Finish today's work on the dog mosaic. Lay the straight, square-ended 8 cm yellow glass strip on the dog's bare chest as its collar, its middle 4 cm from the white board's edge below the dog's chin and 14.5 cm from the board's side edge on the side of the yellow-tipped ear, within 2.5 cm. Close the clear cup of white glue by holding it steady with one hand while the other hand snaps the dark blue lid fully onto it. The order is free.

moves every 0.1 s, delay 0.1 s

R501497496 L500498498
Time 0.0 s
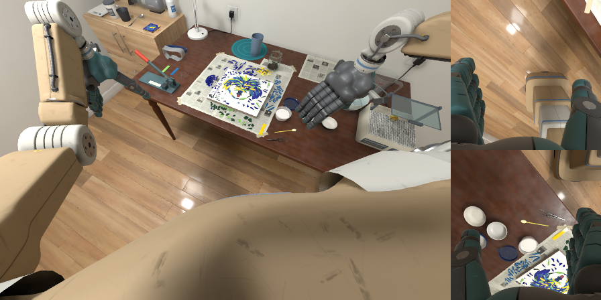C564 R600615354500600500405500469156t500404681i543593684m514593684r486593684l457593684e640524285 L393617367500600499595500531156t500597680i543407683m514407683r486407683l457407683e407578290

R499498497t500506500i500494500m500494500r500494500l500494500
R494500499t500511500i500489500m500489500r500489500l500489500
R489503501t500511500i500489500m500489500r500489500l500489500
R484505503t500510499i500489500m500489500r500489500l500489500
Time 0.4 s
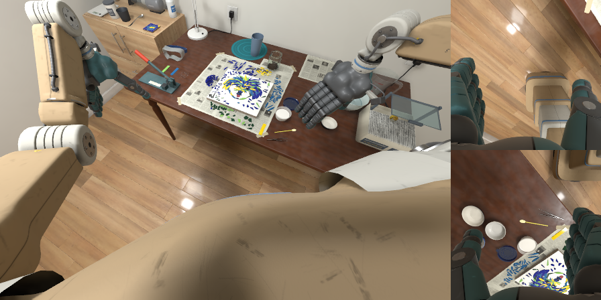C564 R598616355500600500405500469148t500411682i543585684m514585684r486585684l457585684e641530285 L393617367500600499595500531156t500597680i543407683m514407683r486407683l457407683e407578291

R485504503t500509499i500489500m500489500r500489500l500489500
Rt500510499i500490499m500490499r500490499l500490499
Rt500510499i500490499m500490499r500490499l500490499 L499499498
Rt500510500i500489500m500489500r500489500l500489500
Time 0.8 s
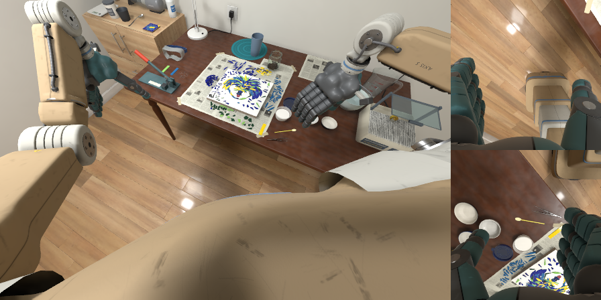C564 R593618356500600500405500469124t500422681i543572684m514572684r486572684l457572684e640548286 L393617367500600499595500531156t500597680i543407683m514407683r486407683l457407683e407578290

Rt500511500i500488500m500488500r500488500l500488500
R500498498t500511500i500488500m500488500r500488500l500488500
Rt500511500i500488500m500488500r500488500l500488500
Rt500511500i500488500m500488500r500488500l500488500
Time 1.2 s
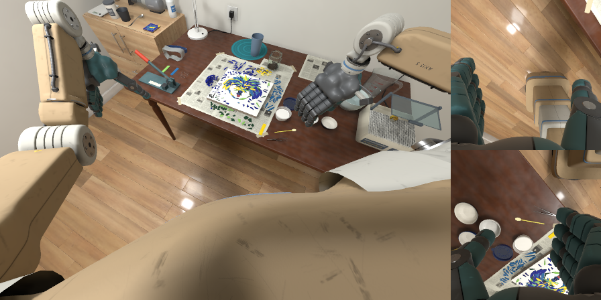C564 R593618356500600500405500469099t500433681i543558684m514558684r486558684l457558684e640548287 L393617367500600499595500531156t500597680i543407683m514407683r486407683l457407683e407578290

R499498497501500501500t500511500i500488500m500488500r500488500l500488500
R495500497501501503500t500511500i500488500m500488500r500488500l500488500
R490502496500501505500t500511500i500488500m500488500r500488500l500488500
R484505495499502507500t500511500i500488500m500488500r500488500l500488500
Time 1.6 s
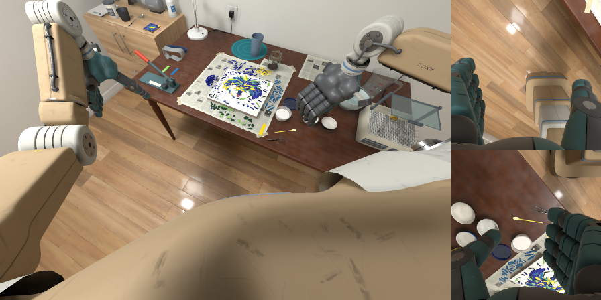C564 R592619356497600500405497470074t500444681i543544684m514544684r486544684l457544684e640547286 L393617367500600499595500531156t500597680i543407683m514407683r486407683l457407683e407578290

R479506494499503510500t500512500i500488500m500488500r500488500l500488500
R473506494499504513500t500512500i500488500m500488500r500488500l500488500
R468506493499506516500t500512500i500488500m500488500r500488500l500488500
R463505493499507518500t500512500i500489500m500489500r500489500l500489500
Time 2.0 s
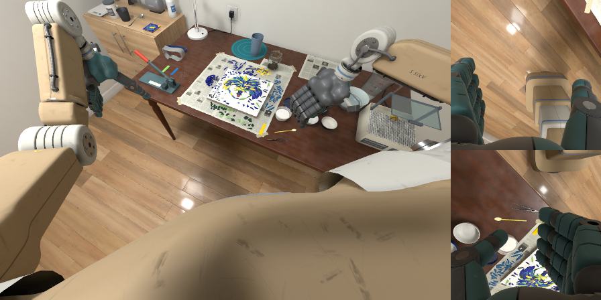C564 R581623354480598499405481475048t500456681i543530684m514530684r486530684l457530684e639552285 L393617367500600499595500531156t500597680i543407683m514407683r486407683l457407683e407578290

R460503493498509520500t500513500i500494500m500494500r500494500l500494500
R457500494497511523500t500513500i500496500m500496500r500496500l500496500
R455496497497513525500i500499500m500499500r500499500l500499500
R455491499496515526500t500507498i500496499m500496499r500496499l500496499
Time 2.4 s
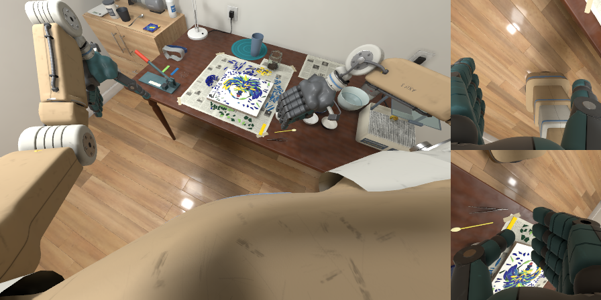C564 R562624352451587501413451490026t500469681i543521684m514521684r486521684l457521684e639559282 L393617367500600499595500531156t500597680i543407683m514407683r486407683l457407683e407578290

R456486502495517528500t500503500i500499500m500499500r500499500l500499500
R460482506493520529500t500504499i500499500m500499500r500499500l500499500
R466479511491523531500t500511497i500496499m500496499r500496499l500496499
R474477516490525532500t500502500i500501500m500501500r500501500l500501500
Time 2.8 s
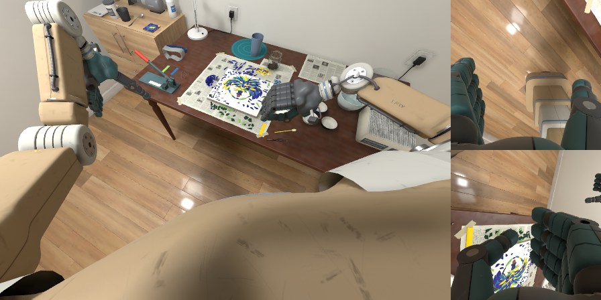C564 R545619354424564510437424513020t500473680i543520683m514520683r486520683l457520683e637569276 L393617367500600499595500531156t500597680i543407683m514407683r486407683l457407683e408578291

R484477521488528532500t500503500i500499500m500499500r500499500l500499500
R495478525487530531500t500499501i500502500m500502500r500502500l500502500
R506480529486531531500t500499501
R515482529487531530500
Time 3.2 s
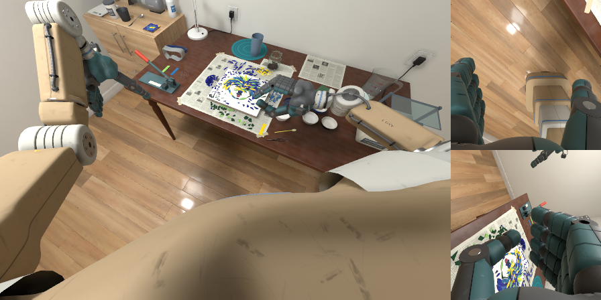C564 R538608366412525541497412547016t500477680i543519683m514519683r486519683l457519683e634579266 L393617367500600499595500531156t500597680i543407683m514407683r486407683l457407683e408578291

R520483526489530528500
R520483521492527523500
R517482515495523517500
R512482509497519511500
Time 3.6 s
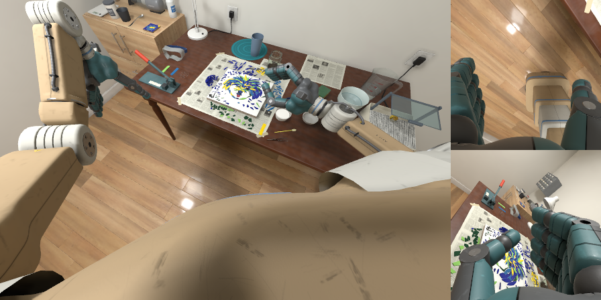C564 R546601378431503572549429550018t500476680i543520683m514520683r486520683l457520683e630587257 L393617367500600499595500531156t500597680i543407683m514407683r486407683l457407683e408578291

R507486503496516507500
R503492498494514504500
R499499492492511501500
R495507486488507498500
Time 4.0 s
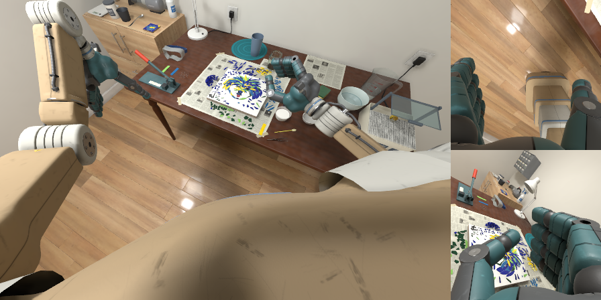C564 R548598380449505586566438543018t500476680i543520683m514520683r486520683l457520683e627591253 L393617367500600499595500531156t500597680i543407683m514407683r486407683l457407683e408578291

R491514483484504498500
R490523484480502499500
R494532491476503501500
R502538502474507503500
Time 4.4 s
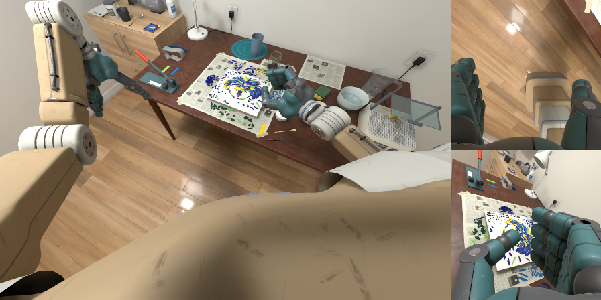C564 R545607374455528585568449553018t500476680i543520683m514520683r486520683l457520683e623595250 L393617368500600499595500531156t500597680i543407683m514407683r486407683l457407683e408578291

R511542512472513506500
R517541517472518508500
R519539517472521508500
R517535513474522508500
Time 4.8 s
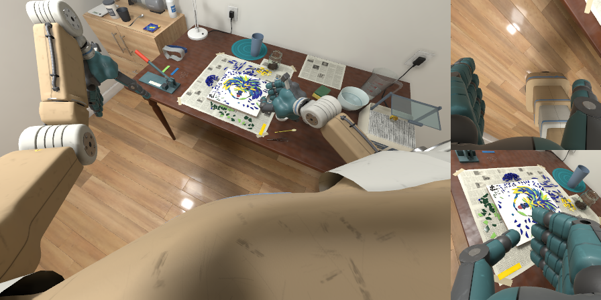C564 R551627379469558575584480551018t500476680i543520683m514520683r486520683l457520683e617601259 L394617368500600499595500531156t500597680i543407683m514407683r486407683l457407683e408578291

R514531508475522507500
R511527503476522506500
R508522500478522505500
R505518497479521504500
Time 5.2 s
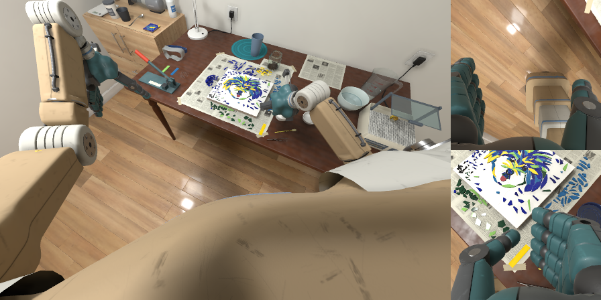C564 R557641382483581557597505522018t500476680i543520683m514520683r486520683l457520683e609605272 L393617367500600500595500531156t500597680i543407683m514407683r486407683l457407683e408578290

R503514494480519504500
R501510492482518503500
R500507491483517501500
R497504490484515500500
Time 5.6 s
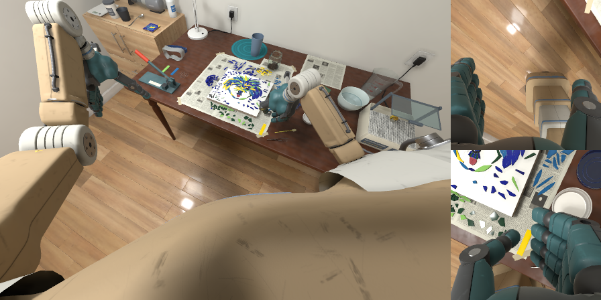C564 R558648379492594534599512490018t500476680i543520683m514520683r486520683l457520683e601607283 L394617367500600499595500531156t500597680i543407683m514407683r486407683l457407683e408578290

R496501490486513500500
R497499491487512500500
R496497491488511499500
R496497491490509499500
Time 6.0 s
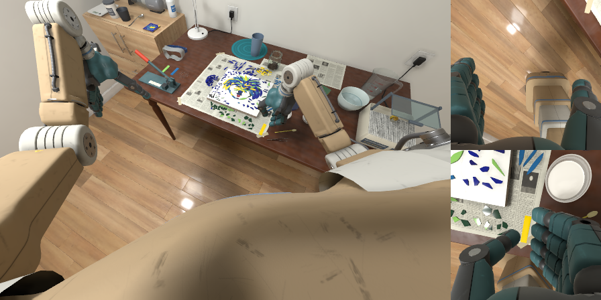C564 R557649375497599515594508468018t500476680i543520683m514520683r486520683l457520683e595607292 L394617367500600499595500531156t500597680i543407683m514407683r486407683l457407683e408578290

R497496492492507499500
R498496493493506499500
R498496494494505499500
R497496495496504499500
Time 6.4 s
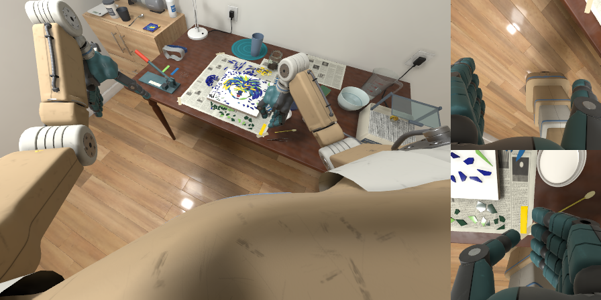C564 R556648372499600503590502457018t500476680i543520683m514520683r486520683l457520683e591607297 L394617367500600499595500531156t500597680i543407683m514407683r486407683l457407683e408578290

R498497497498502499500
hold
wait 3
R500497498
R500496497
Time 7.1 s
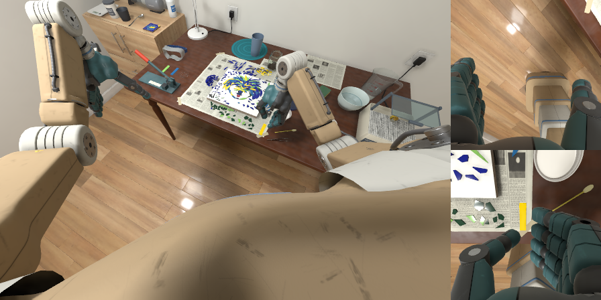C564 R556648371500600500589500454018t500476680i543520683m514520683r486520683l457520683e589606299 L394617367500600499595500531156t500597680i543407683m514407683r486407683l457407683e408578290

hold
hold
R499498499
hold
R499501499
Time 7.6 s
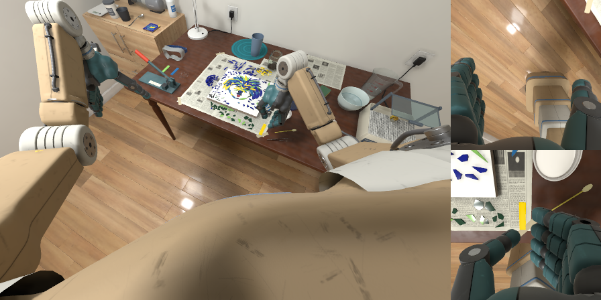C564 R556648371500600500589500454018t500476680i543520683m514520683r486520683l457520683e589606298 L394617367500600499595500531156t500597680i543407683m514407683r486407683l457407683e408578290

R499507498
R499514498
R500519499
R500519499
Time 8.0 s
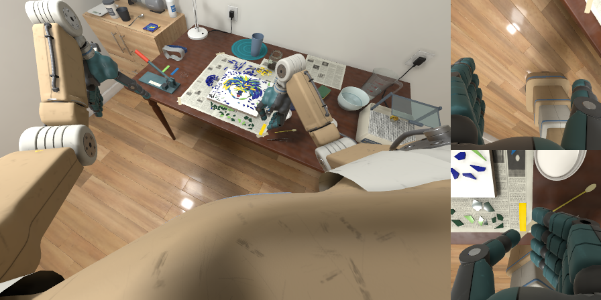C564 R555650371500600500589500454018t500476680i543520683m514520683r486520683l457520683e588608297 L394617367500600499595500531156t500597680i543407683m514407683r486407683l457407683e408578290

R499513498
R499506498
hold
hold
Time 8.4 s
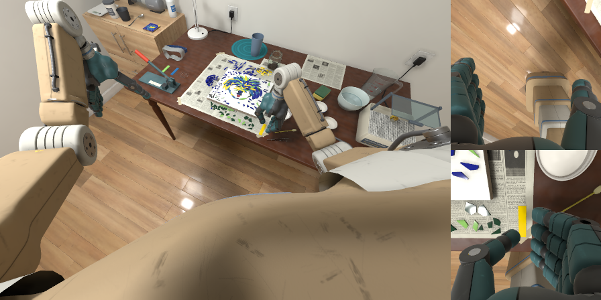C564 R555658371500600500589500454018t500476680i543520683m514520683r486520683l457520683e586610295 L394617367500600499595500531156t500597680i543407683m514407683r486407683l457407683e408578290

hold
R500499499
R499500500
R498501500
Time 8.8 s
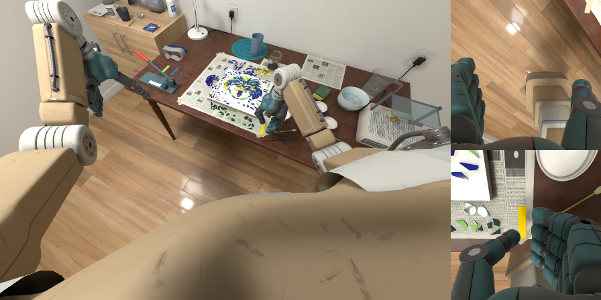C564 R555659371500600500589500454018t500476680i543520683m514520683r486520683l457520683e586610295 L394617367500600499595500531156t500597680i543407683m514407683r486407683l457407683e408578290

R498501500
R498502500
R498503501
R498503501
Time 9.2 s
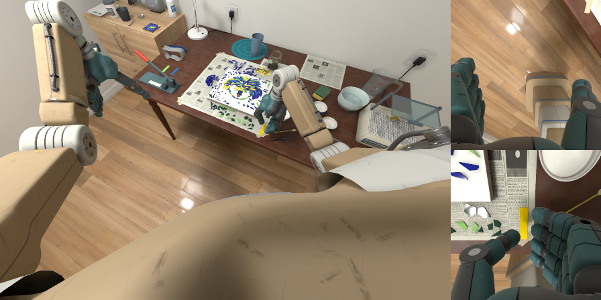C564 R555660371500600500589500454018t500476680i543520683m514520683r486520683l457520683e585610295 L394617367500600499595500531156t500597680i543407683m514407683r486407683l457407683e408578290

R498503500500499501500
R498503499
R499504499500500500500
R499504499
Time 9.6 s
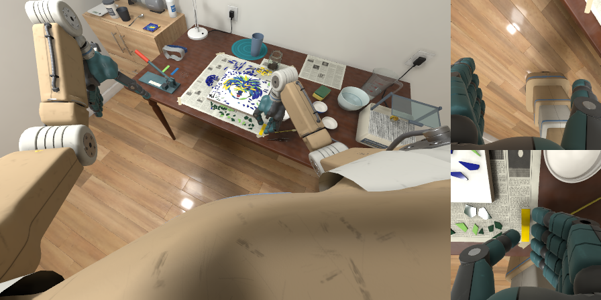C564 R554662372499600500589500455018t500476680i543520683m514520683r486520683l457520683e584610295 L394617367500600499595500531156t500597680i543407683m514407683r486407683l457407683e408578290

R500503499
R500503499
R500504499
R499504498
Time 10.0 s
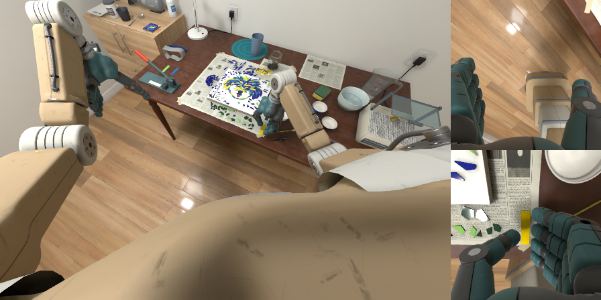C564 R554665372499600500589500455018t500476680i543520683m514520683r486520683l457520683e583611295 L394617367500600499595500531156t500597680i543407683m514407683r486407683l457407683e408578290

R499503498
R500503499
R500503499
R500504499
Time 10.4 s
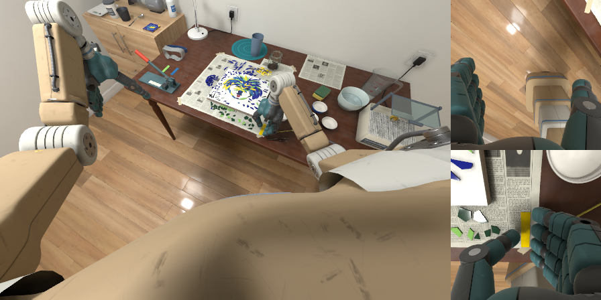C564 R554667372499600500589500455018t500476680i543520683m514520683r486520683l457520683e582611294 L394617367500600499595500531156t500597680i543407683m514407683r486407683l457407683e408578290

R500504499
R499503499
R499503499
R500503499
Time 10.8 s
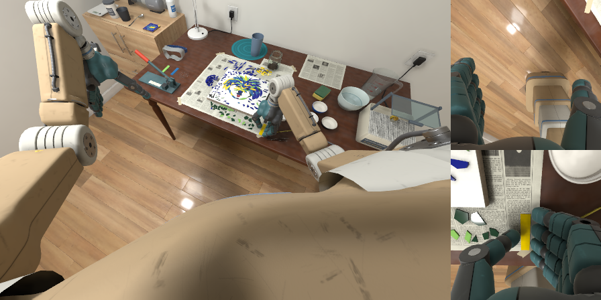C564 R554670372499600499589500455018t500476680i543520683m514520683r486520683l457520683e582612294 L394617367500600499595500531156t500597680i543407683m514407683r486407683l457407683e408578290

R500504498
R500498498
hold
hold
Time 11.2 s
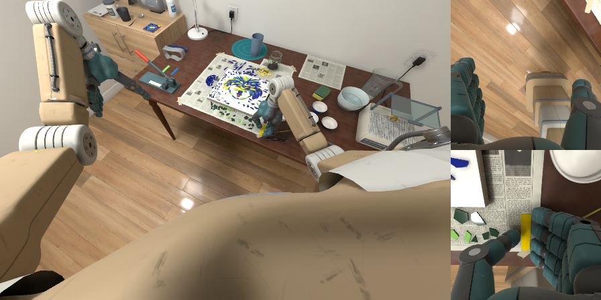C564 R554670372499600500589501455017t500477680i543520683m514520683r486520683l457520683e582612294 L394617367500600499595500531156t500597680i543407683m514407683r486407683l457407683e408578291

hold
R500498499
hold
Rt500505500i500496500m500496500r500496500l500496500
hold
Rt500505500
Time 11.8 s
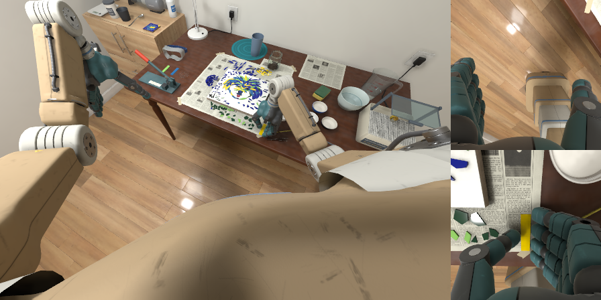C564 R554670372499600500589500455017t500477680i543520683m514520683r486520683l457520683e582612293 L394617367500600499595500531156t500597680i543407683m514407683r486407683l457407683e408578290

Rt500505500i500496500m500496500r500496500l500496500
Rt500505500i500496500m500496500r500496500l500496500
Rt500505500
Rt500505500i500496500m500496500r500496500l500496500
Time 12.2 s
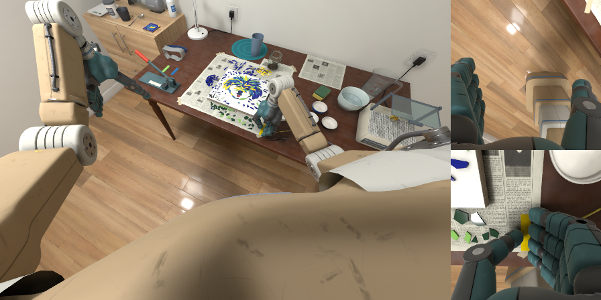C564 R554670372499600500589500455006t500483680i543514683m514514683r486514683l457514683e582612293 L394617367500600499595500531156t500597680i543407683m514407683r486407683l457407683e408578290

Rt500505500i500496500m500496500r500496500l500496500
Rt500504500i500496500m500496500r500496500l500496500
Rt500501500i500499501m500499501r500499501l500499501
Rt500507497i500498499m500498499r500498499l500498499
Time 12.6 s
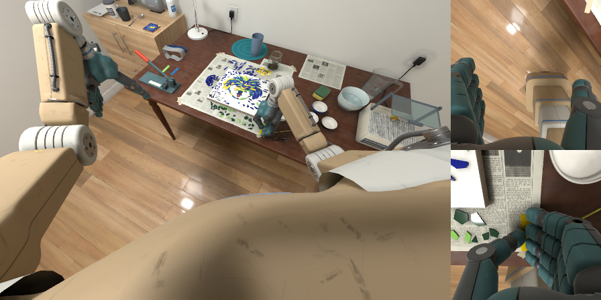C564 R554670372499600500589500455000t500487680i543510683m514510683r486510683l457510683e582612293 L394617367500600499595500531156t500597680i543407683m514407683r486407683l457407683e408578290

Rt500516492i500494497m500494497r500494497l500494497
Rt500525487i500490496m500490496r500490496l500490496
Rt500525486i500489496m500489496r500489496l500489496
hold
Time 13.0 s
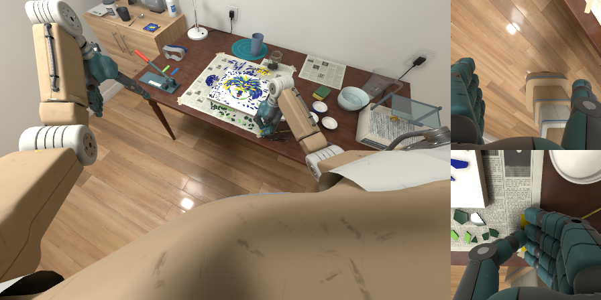C564 R554670372499600500589500455000t500491679i543509683m514509683r486509683l457509683e581612293 L394617367500600499595500531156t500597680i543407683m514407683r486407683l457407683e408578290

R500495499
R500490499
R499481499
R498474500500498500500
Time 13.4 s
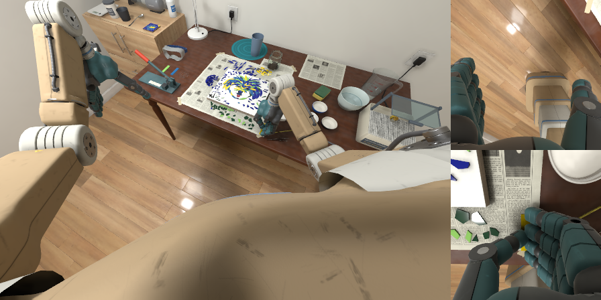C564 R554668372499600500589500455000t500491679i543509683m514509683r486509683l457508683e582612294 L394617367500600499595500531156t500597680i543407683m514407683r486407683l457407683e408578290

R494472506500493500500
R487476514500487499500
R481482520500482499500
R477485524501478499500
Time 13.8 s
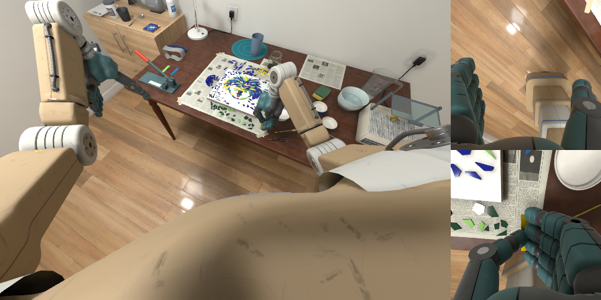C564 R551658376500600500594500465000t500491679i543508683m514509683r486509683l457508683e581609299 L394617367500600499595500531156t500597680i543407683m514407683r486407683l457407683e408578290

R476485526501476499500
R476485527501475499500
R477486526501476499500
R476486526501476499500
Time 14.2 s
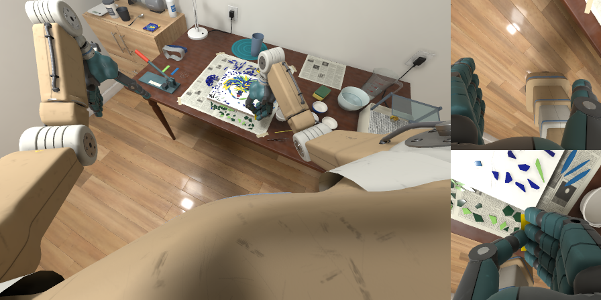C564 R541652387501600500600499500000t500491679i543508683m514509683r486509683l457508683e570604310 L394617367500600499595500531156t500597680i543407683m514407683r486407683l457407683e408578290

R476485526502476499500
R476485526502475499500
R477486525501475499500
R477485525501476499500
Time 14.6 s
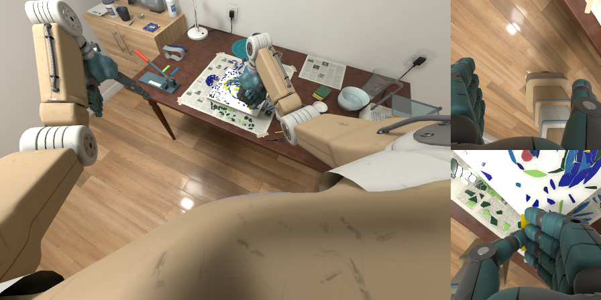C564 R531647399502600501593498537000t500491679i543508683m514509683r486509683l457508683e559596321 L394617367500600499595500531156t500597680i543407683m514407683r486407683l457407683e408578290

R477485526502476499500
R476485526502475499500
R477486526502476499500
R477486526502476499500
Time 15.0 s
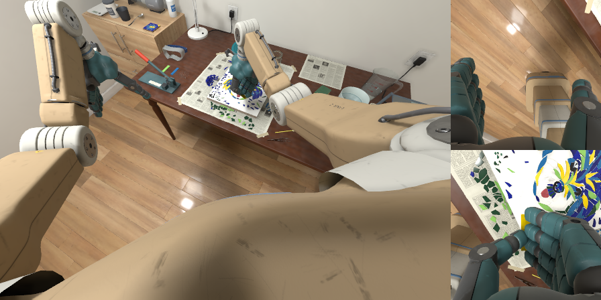C564 R522642410502600502576497565000t500491679i543508683m514509683r486509683l457508683e548584331 L394617367500600499595500531156t500597680i543407683m514407683r486407683l457407683e409578290

R481487520501480499500
R486489514501485500500
R493492506502491500500
hold
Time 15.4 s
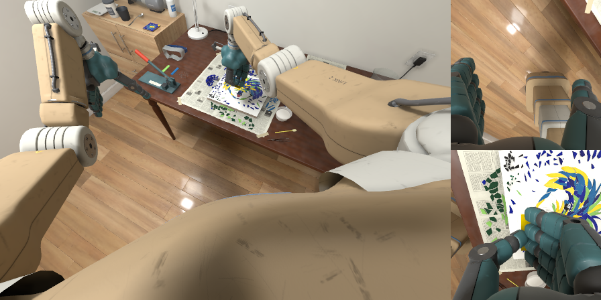C564 R512638422503600503548496587000t500491679i543508683m514508683r486508683l457508683e537564340 L394617366500600499595500531156t500597680i543407683m514407683r486407683l457407683e409578289

hold
hold
hold
R502499494e493487505 L500500498
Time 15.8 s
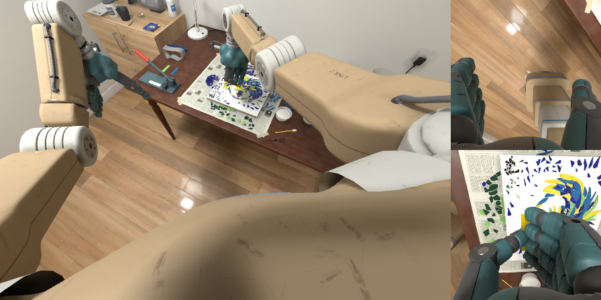C564 R511637423503600505546495589000t500491679i543508683m514508683r486508683l457508683e536562340 L394617366500600499595500531156t500597680i543407683m514407683r486407683l457407683e409578289

R502505493e493492504 L500506498e501502505
R502512493500500500500e495502503 L501515498e501509505
R502520492e495509503 L501522498e502515505
R502522493e495510503 L501523499e501516504
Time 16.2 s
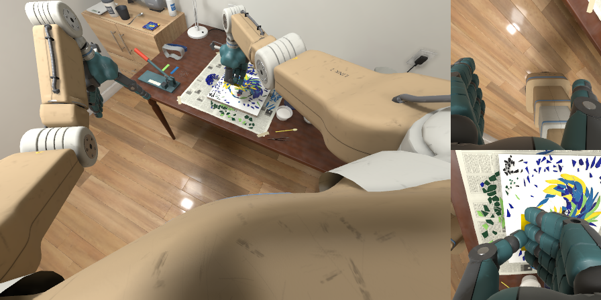C564 R511638423503600505546495589000t500491679i543508683m514508683r486508683l457508683e535561341 L394617366500600500595500531156t500597680i543407683m514407683r486407683l457407683e409580289

R502519493e496513502 L501520499e501515505
R502515492e498517502 L501517498e501514505
R502515492e498517502 L500516498e500514505
R502516493e498516502 L500517498e500514505
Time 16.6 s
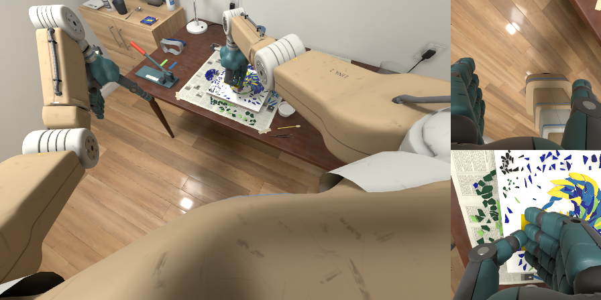C564 R511639423503600504546495589000t500491679i543508683m514508683r486508683l457508683e535562340 L394619366500600499595500531156t500597680i543407683m514407683r486407683l457407683e409580288

R502515493e498516502 L500517499e500514506
R502512494e499517502 L500514499e500513506
R502506494e499513503 L501507499e500509507
Re498500503
